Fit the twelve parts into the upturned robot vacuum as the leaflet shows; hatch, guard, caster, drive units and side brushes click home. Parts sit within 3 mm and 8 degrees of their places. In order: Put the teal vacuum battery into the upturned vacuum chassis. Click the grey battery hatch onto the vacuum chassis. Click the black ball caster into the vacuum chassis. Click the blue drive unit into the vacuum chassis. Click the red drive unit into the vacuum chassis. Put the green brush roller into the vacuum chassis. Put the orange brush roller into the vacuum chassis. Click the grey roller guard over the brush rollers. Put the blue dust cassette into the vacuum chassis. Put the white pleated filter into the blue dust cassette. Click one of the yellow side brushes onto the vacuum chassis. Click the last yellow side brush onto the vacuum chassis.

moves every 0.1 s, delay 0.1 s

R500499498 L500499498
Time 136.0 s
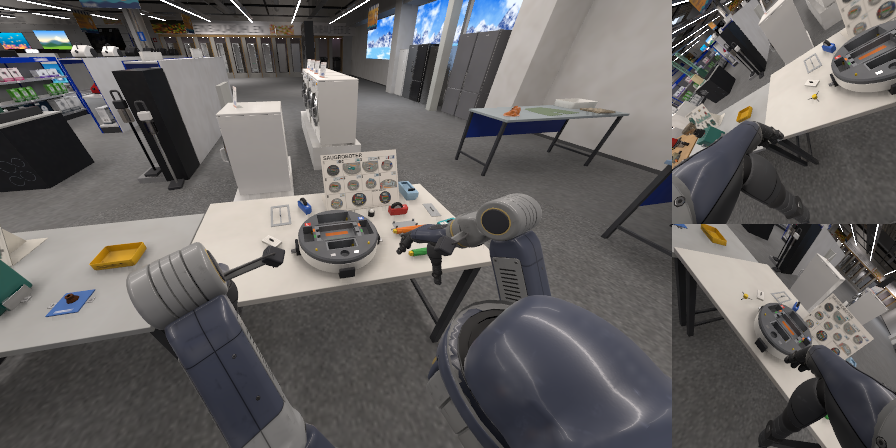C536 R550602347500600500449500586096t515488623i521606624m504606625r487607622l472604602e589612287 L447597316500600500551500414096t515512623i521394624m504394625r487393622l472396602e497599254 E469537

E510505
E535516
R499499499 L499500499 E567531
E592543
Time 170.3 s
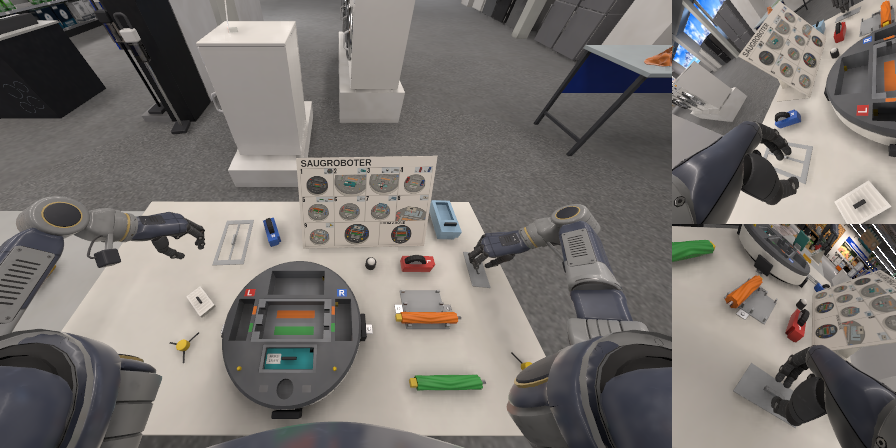C551 R612656334500600500401500512020t515529624i524564625m506564625r490540566l478539559e608600266 L403623330500600500428500430032t515477625i524430625m507430625r490460566l478461560e375584239 E500552

R499512500t500505500i500496500m500496500
R500507499t500504500i500496500m500496500
Rt500504500i500496500m500496500
Rt500504500i500495500m500496500
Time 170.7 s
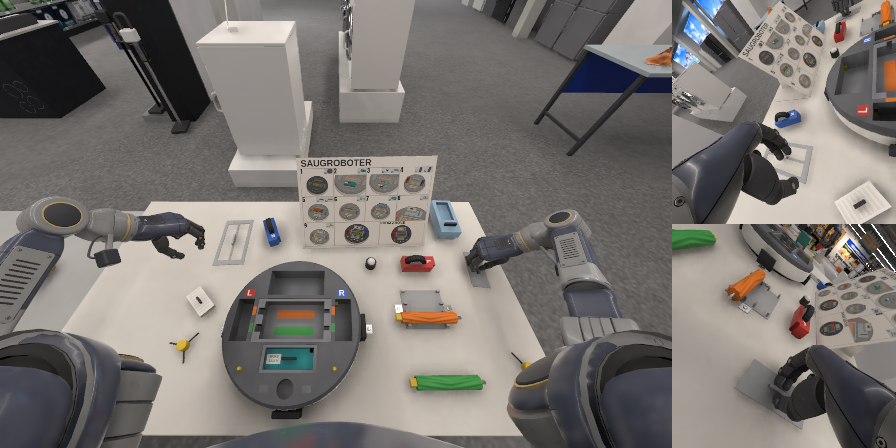C551 R612661334500600501401500511009t515535624i524559625m506559625r490540566l478539559e607601267 L403623330500600500428500430032t515477625i524430625m507430625r490460566l478461560e375584238 E500552

Rt500504500i500495500m500496500
Rt500504500i500495500m500495500
Rt500503499i499499499m500499499
Rt501511496i498496498m500496498r500500498l501500499
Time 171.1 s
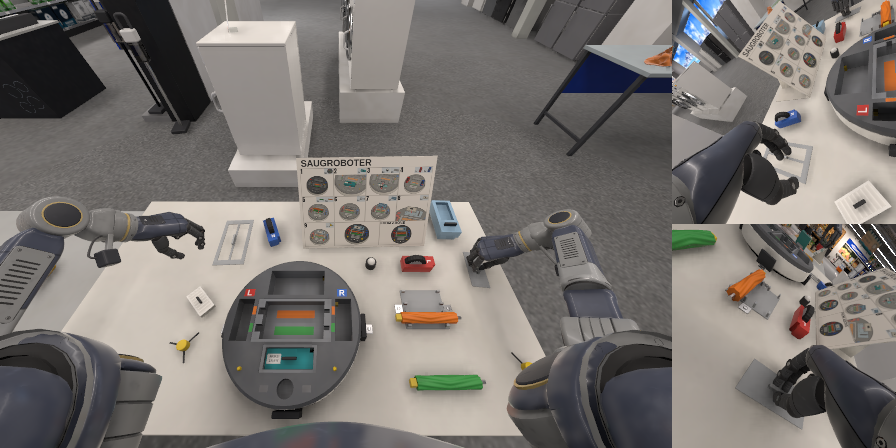C551 R612660334500600501401500511003t515537625i525555626m506555626r490540566l478539559e607601267 L403623330500600500428500430032t515477625i524430625m507430625r490460566l478461560e375584239 E500552

Rt502518493i498493497m500494496r500500497l501500497
R500498499t502520492i498491497m500491496 L501499502500499500500
R500488499500499500500i498490496m499491495r500500497 L502499514500496500500
R498475499500498500500r500500497l500500498 L504500528500491499500
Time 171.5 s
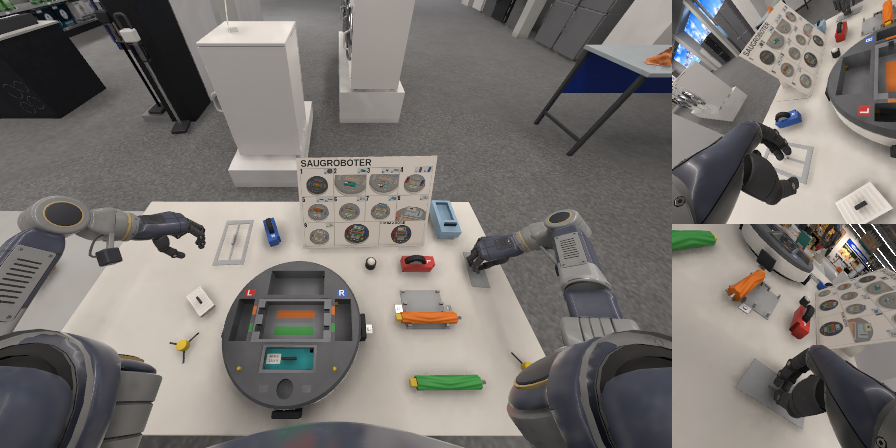C551 R612660334500600500401500511001t515539624i524555625m507555625r490540563l479540557e607601267 L404623332500600500429500429032t515477625i524430625m507430625r490460566l478461560e375584239 E500552

R490464496500493500500l500500498 L506500541499487499500e497494535
R481459491500488500500r500500497l500501498 L507499549499485499500e498490542
R471463486500485500500e507494491 L508499551500484499500e501491544
R462470481500484500500r500501497l500501498e511491488 L508499551500484499500e505492544
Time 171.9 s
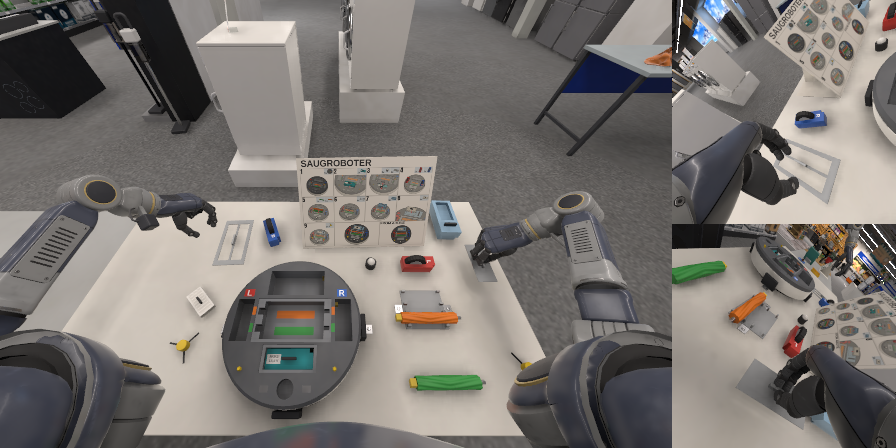C551 R606644332500600501400500498001t515539624i523555625m506555625r490540560l479540554e609600265 L407624351502600498445500417032t515477625i524430625m507430625r490460566l478461560e374581253 E500552

R457478478499484501500e512488487 L508499551500483499500e508492545
R455483478499485501500e513484490 L508499552500483499500e512490545
R453488478500485501500r500501498l500501498e513481493 L508499552501484499500e515490545
R452491477500486501500e509485497 L508499551501484499500e519491544
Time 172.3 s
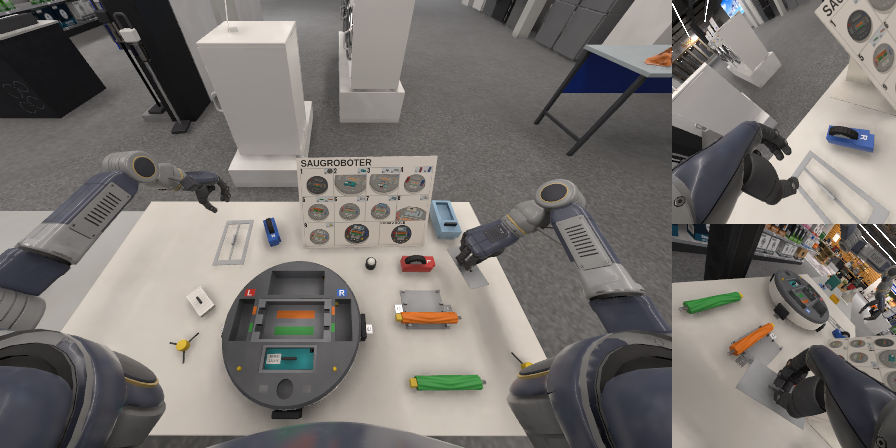C551 R587635323501600501403501474001t515539624i523555625m506555625r490541558l478541553e614594259 L411623374504600498467499406032t515477625i524430625m507430625r490460566l478461560e378577273 E500552

R452493476499486501500e502496502 L509499545501482499500e520492539
R452494477499486501500r499501499e497503507 L509498537501481499500e519491533
R452495477500486501500e494506510 L509499526501482499500
R452495477500486501500e493506514 L509499517501482499500
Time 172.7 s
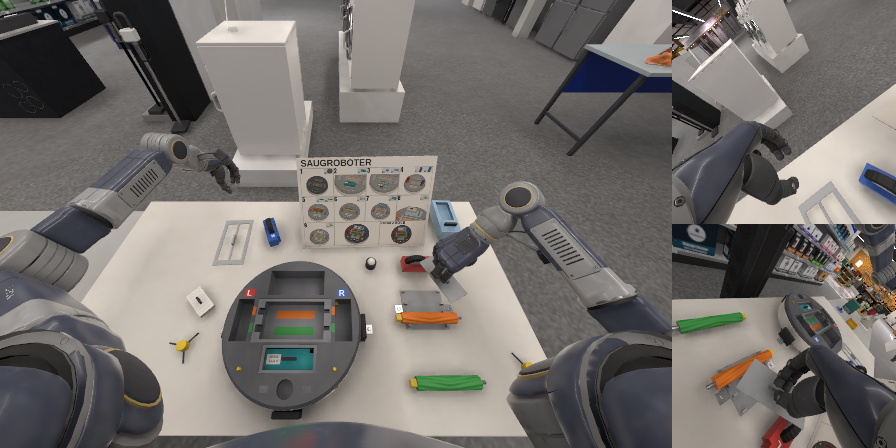C551 R566632313500600500411500454001t515539624i523555625m506555625r490542556l478542551e616591259 L415623392507600499493500400032t515477625i524430625m507430625r490460566l478461560e386573290 E500552

R452496477500487501500e491506519 L509499510501481498500
R452496477500487501500e490505523 L509499505501481498500
R452496477500486501500e487505527 L509500500500482499500
R453497477500486501500e483505531 L510499498500482499500
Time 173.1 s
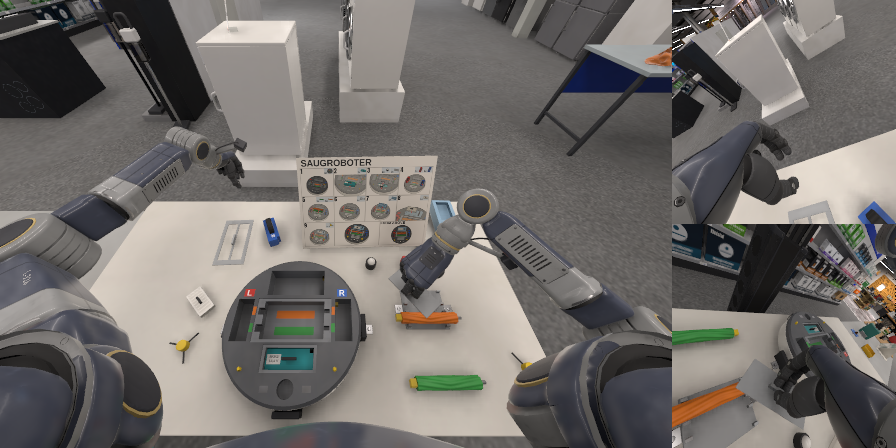C551 R544630303500600500423500436001t515539624i523555625m506555625r490542556l478542551e613594266 L419623397509600502521500402032t515477625i524430625m507430625r490460566l478461560e390571296 E500552

R453497478500486500500e479504535 L510499496501481498500
R453497477500486500500e475503537 L511499493501482498500
R452498477500487501500e470503538 L510500491501482499500
R452499477500487501500e465503538 L510500489501481499500
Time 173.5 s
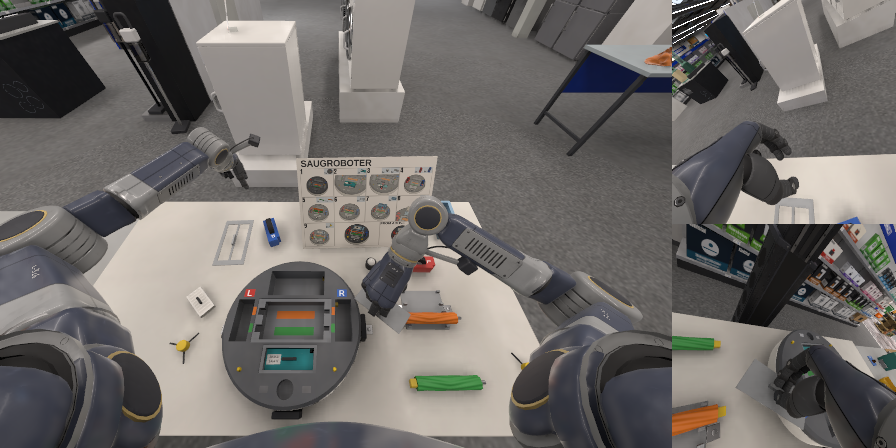C551 R526630295500600500437500422001t515539624i523555625m506555625r490542556l478542551e604595281 L423623395511599505544500410032t515477625i524430625m507430625r490460566l478461560e392569298 E500552

R453499477500486501500e459502538 L511499488501482498500
R453499477500486501500e454500536 L511499487501482498500
R453500477500486501500e449499532 L510500486501482499500
R453501477500486501500e445497528 L511500485501482499500
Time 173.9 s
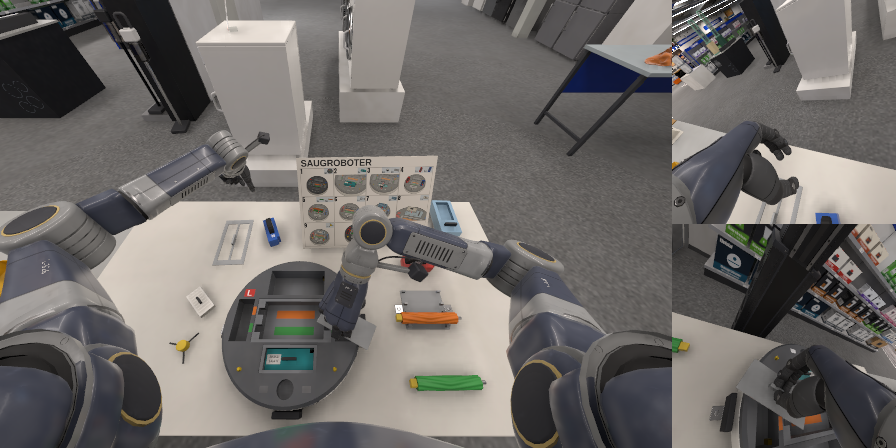C551 R502629284500600500457500410001t515539624i523555625m506555625r490542556l478542551e586596299 L428623390511599511570500429032t515477625i524430625m507430625r490460566l478461560e395569300 E500552

R453502477500485501500e441496523 L511500485501482499500
R453504477500484501500e439495517 L511500485501482499500
R457508479500483500500 L510501485501482499500
R464510482500483501500 L511502485501482499500
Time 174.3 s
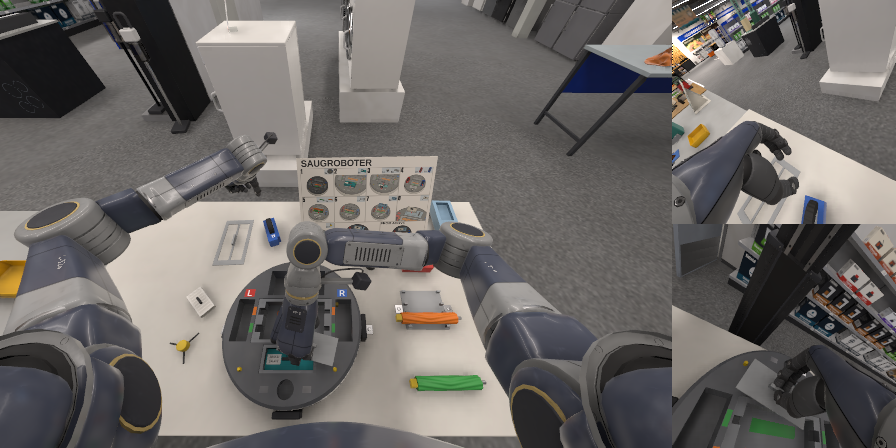C551 R481631275500600500480500402001t515539624i523555625m506555625r490542556l478542551e560594310 L432624384509598516587500451032t515477625i524430625m507430625r490460566l478461560e399570303 E500552

R477511488500487501500 L511503486501481500500
R489511494500491501500 L511504487502482500500
R497507498500495501500 L511505487502482500500
L511506487501482500500
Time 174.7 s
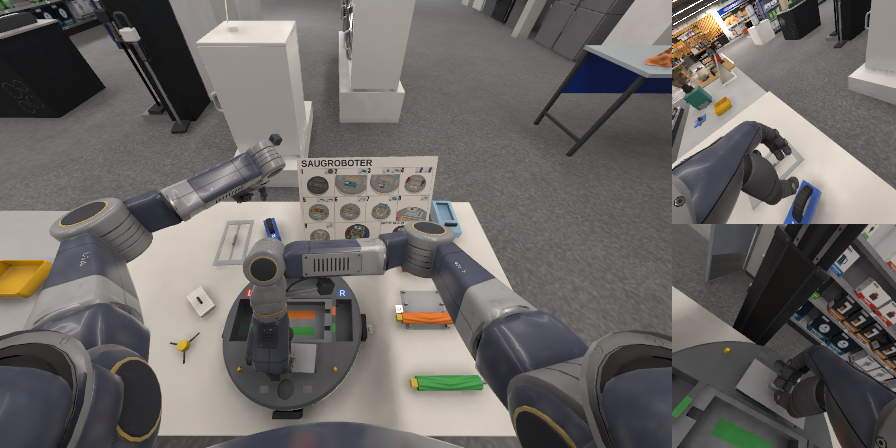C551 R472636271500600499498499400001t515539624i523555625m506555625r490542556l478542551e543593310 L437626378505598520597500477032t515477625i524430625m507430625r490460566l478461560e405574307 E500552

L510507488501482500500e517506509
L508509489502482500500e517507508
L508511489502482500500e517510506
L508514490501482500500e519511506
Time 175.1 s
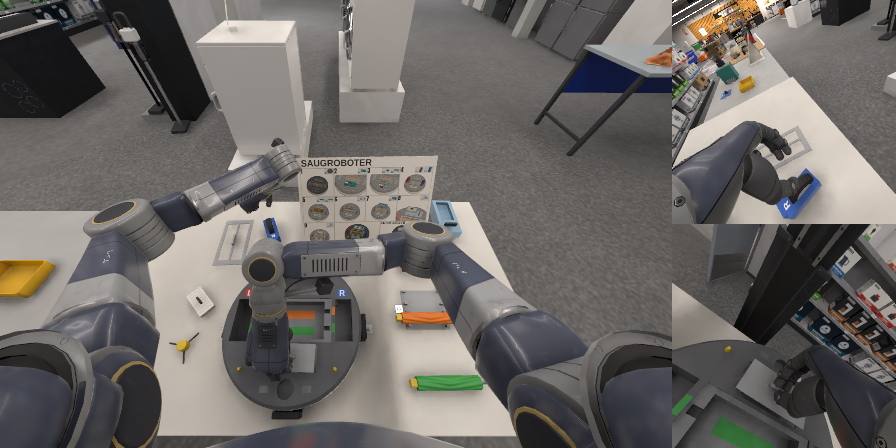C551 R471636271500600499498499400001t515539624i523555625m506555625r490542556l478542551e542594310 L440629374499597523600500505032t515477625i524430625m507430625r490460566l478461560e411577310 E500552

L507518492501482500500
L506520494502483500500
L504518495501486500500
L502514497501491501500
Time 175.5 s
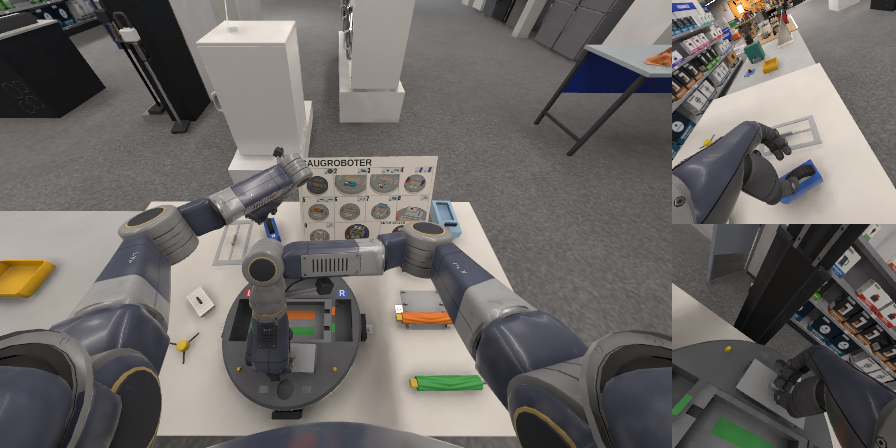C551 R471636271500600499498499400001t515539624i523555625m506555625r490542556l478542551e542593310 L442638371492597524595500531032t515477625i524430625m507430625r490460566l478461560e419583311 E500552

Rt501518493m500492497r500501500 L501508498501495501500
hold
hold
hold
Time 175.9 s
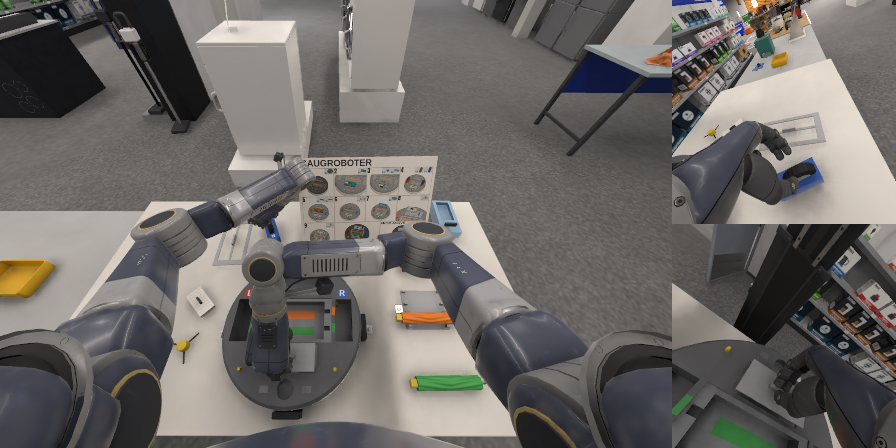C551 R471636271500600499498499400001t515539624i523555625m506555625r490543556l478542551e542594310 L442641370490596524593500537032t515477625i524430625m507430625r490460566l478461560e422585312 E500552

hold
hold
R502500499 L501498500
Rm499491495
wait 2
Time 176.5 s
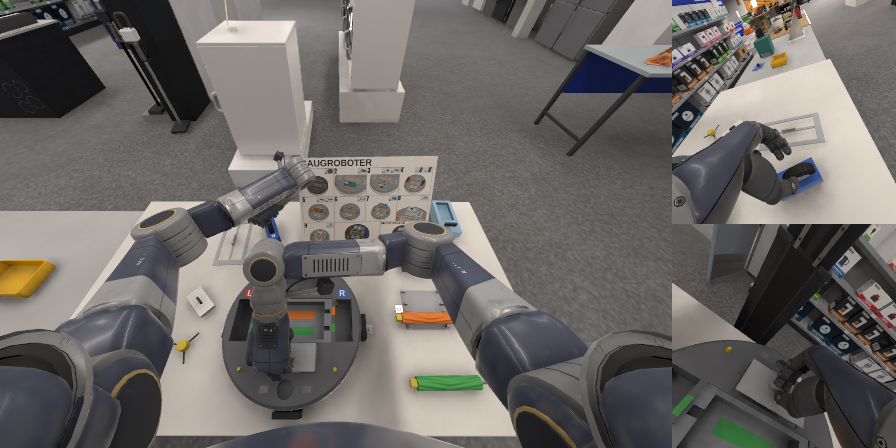C551 R472636271500600499498499400001t515539624i523555625m506555625r490543556l478542551e543594310 L442641371490597524593500537032t515477625i524430625m507430625r490460566l478461560e422585312 E500552

R500501498501500500500
R501503498
R501504498501501501500
R501505498
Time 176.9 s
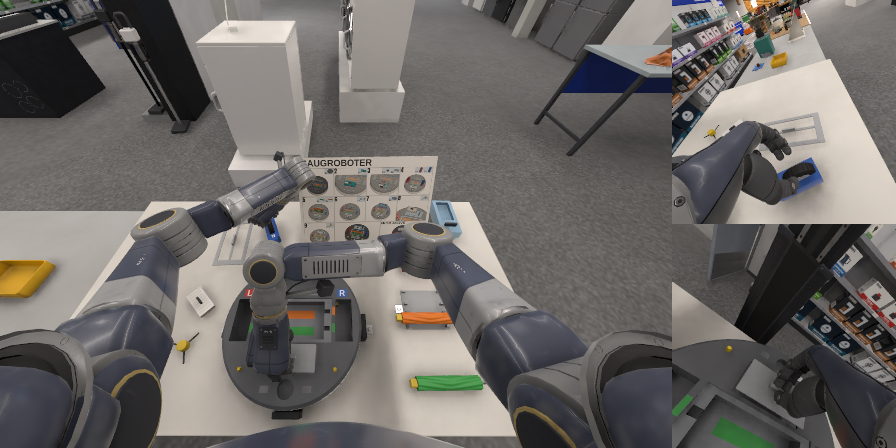C551 R472637270500600500498500400001t515539624i523555625m506555625r490543556l478542551e543594310 L442641371490597524593500537032t515477625i524430625m507430625r490460566l478461560e422585312 E500552

R502505499
R501505499
R500505499
R500505499
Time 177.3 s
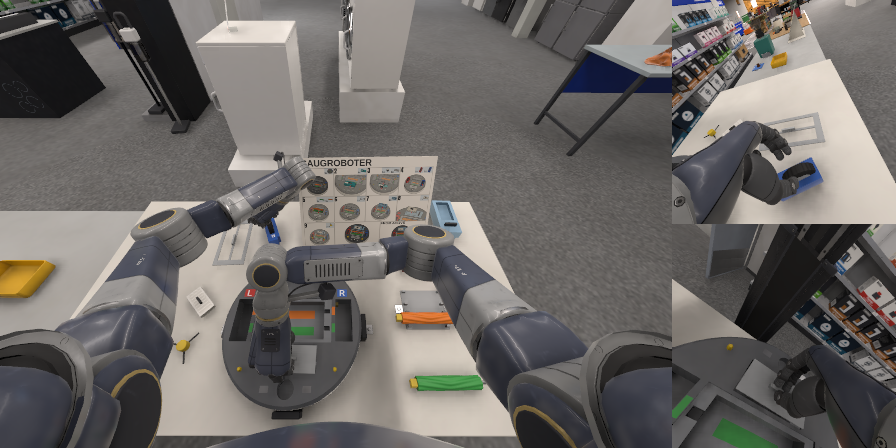C551 R472640270499600501497501400001t515539624i523555625m506555625r490543556l478542551e543595309 L442641371490597524593500537032t515477625i524430625m507430625r490460566l478461560e422585312 E500552

R501505499
R501505499e501499501
R500507498
R500510499
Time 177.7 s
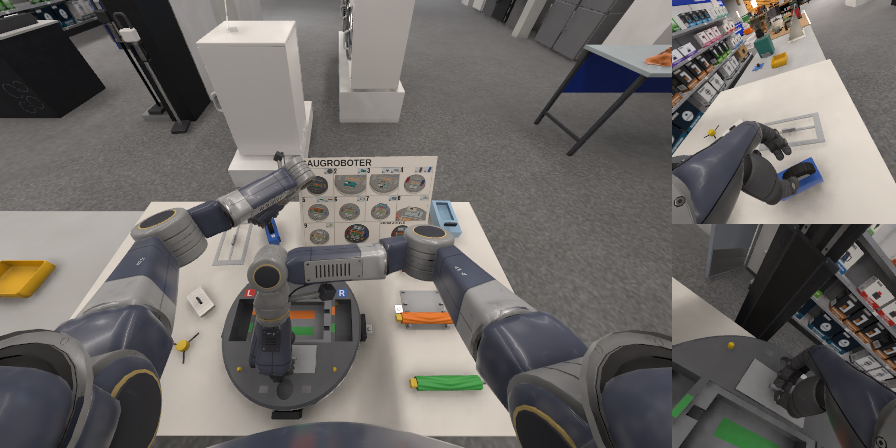C551 R472641270499600501497501400001t515539624i523554625m506555625r490543556l478542551e543595309 L442641371490596524593500537032t515477625i524430625m507430625r490460566l478461560e422585312 E500552

R500512499t503519492
R500514498
R500516498
R500500499
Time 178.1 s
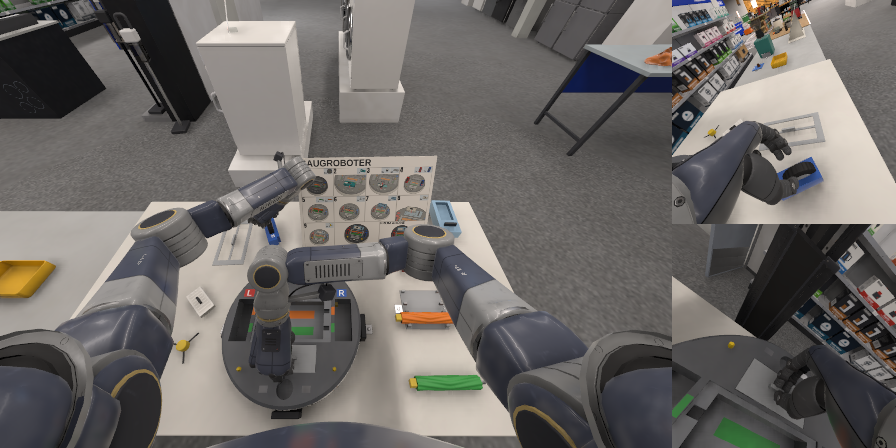C551 R471641271498600501497501400001t515538624i523554625m506554624r490543556l478542551e543595310 L442641371490596524593501537032t515477625i524430625m507430625r490460566l478461560e422585312 E500552

hold
hold
hold
hold
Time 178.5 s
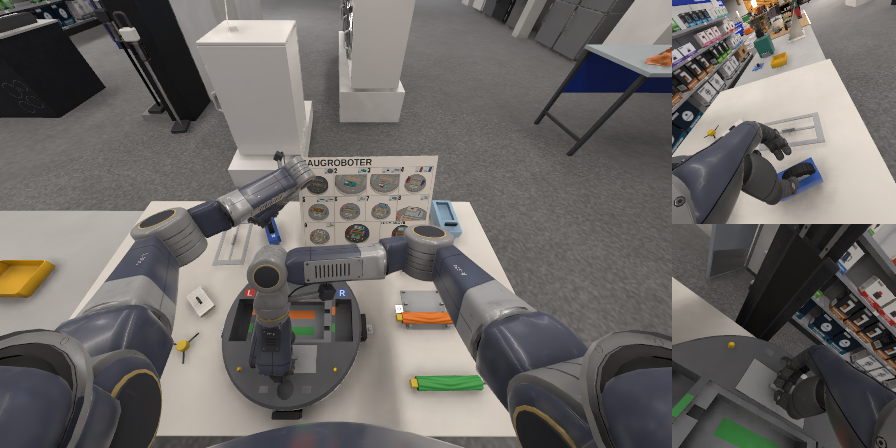C551 R472640270499600501497501400001t515539624i523554625m506555625r490543556l478542551e543595309 L442640371490597524593500537032t515477625i524430625m507430625r490460566l478461560e422585312 E500552

hold
R500498498
R500497498
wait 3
R501499499
hold
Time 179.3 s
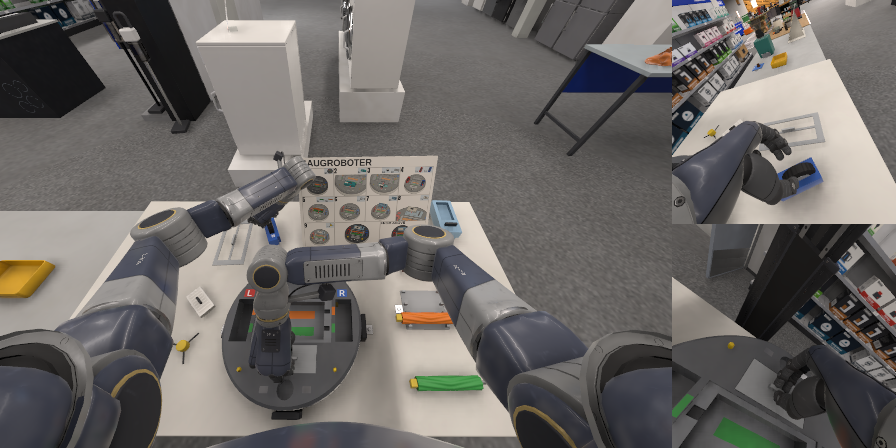C551 R472640270499600501497501400001t515538624i523554625m506554625r490543556l478542551e543595309 L442640370490597524593500537032t515477625i524430625m507430625r490460566l478461560e422585312 E500552

hold
hold
R501500499
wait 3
R501499499t501514495i499494498m500494497
R500498499t500504499i500498499m500498499
R500497499t500499500i500501500m500501500
Rt500498500i500502500m500502500
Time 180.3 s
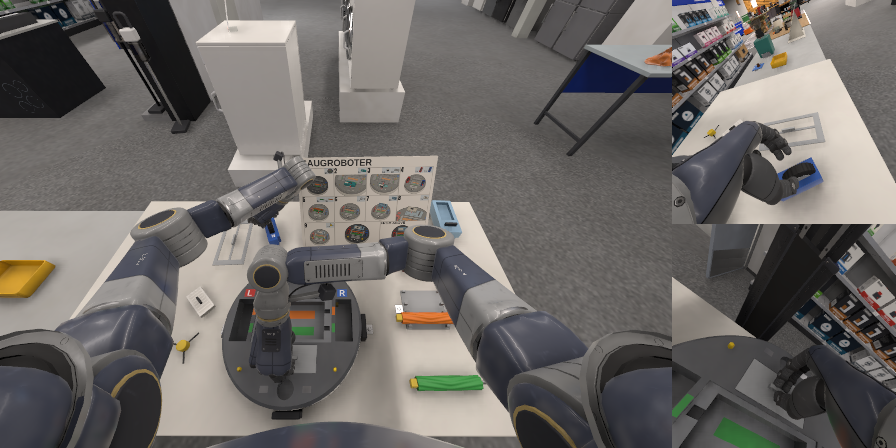C551 R472640270499600501497501400002t515537624i524555625m506555625r490543556l478542551e544595309 L442640371490597524593500537032t515477625i524430625m507430625r490460566l478461560e422585312 E500552

Rt500497500i500503500m500503500
Rt500497500i500503500m500503500
Ri500503500m500503500
Ri500503500m500503500r500498503l500500503
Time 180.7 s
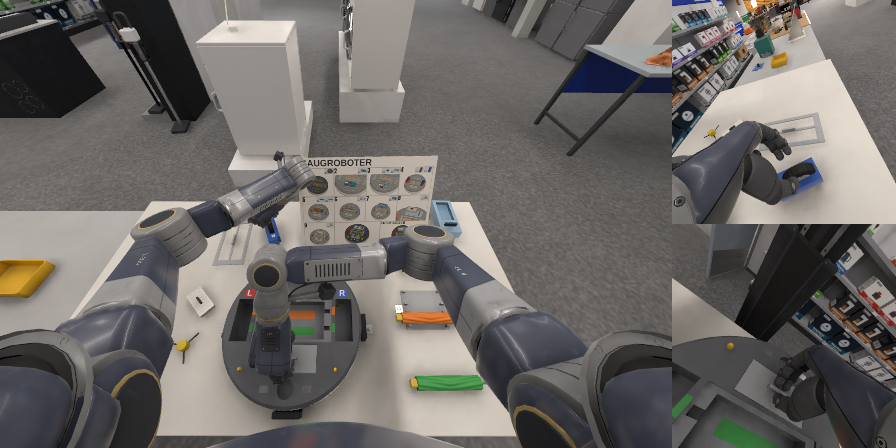C551 R472640270499600501497501400008t515535624i524558625m506558625r490543556l478542551e543595309 L442640371490597524593500537032t515477625i524430625m507430625r490460566l478461560e422585312 E500552

Rt500499500r500498507l501498505
Rr500499505l500499503
R501497499t500499500r500500502l501498505
R501487498r500500502
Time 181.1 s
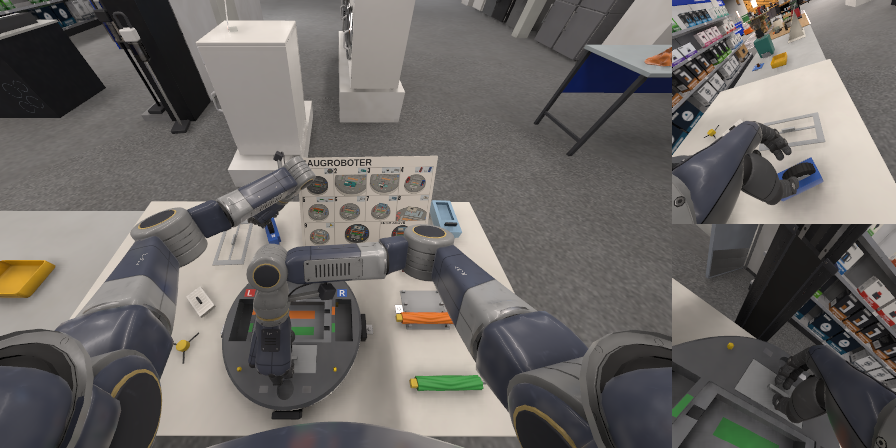C551 R472640270499600501497501400012t515533624i524561625m506561625r490541562l478540555e543595309 L442640371490597524593500537032t515477625i524430625m507430625r490460566l478461560e422585312 E500552

R502477501501502500500t500494500i500506500m500506500
R509474509501508500500t500486500i500514500m500514500r500500502l500500502
R518477519500514500500t500485500i500515500m500515500r500500502
R527484530499517500500r500500502e543497502
